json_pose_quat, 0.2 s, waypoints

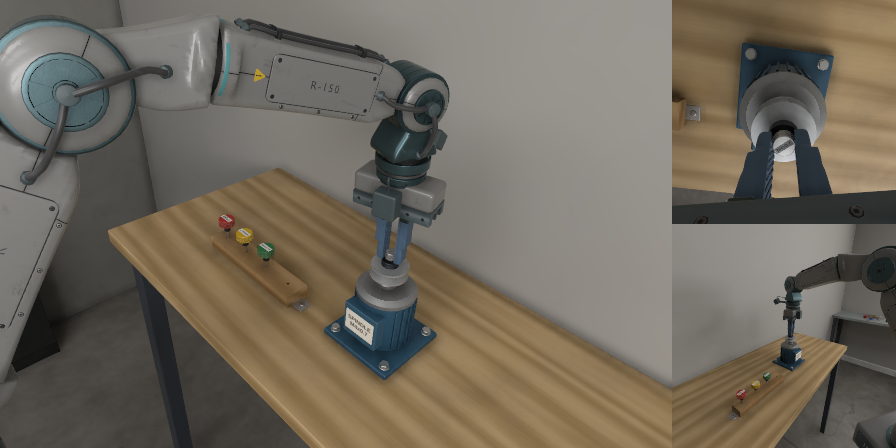R 286 -499 1029, 0 -2 -100, -66 -75 1, 16. Base. Camera -243 -315 1437, 82 -16 -55, -15 -99 5
{"arm": {"position": [0.286, -0.499, 1.029], "rotation": [0.009, 0.936, -0.353, 0.003], "gripper": 0.016}, "base": [0.000, 0.000, 0.000]}

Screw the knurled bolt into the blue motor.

{"arm": {"position": [0.286, -0.499, 1.030], "rotation": [0.009, 0.871, -0.491, 0.008], "gripper": 0.000}}
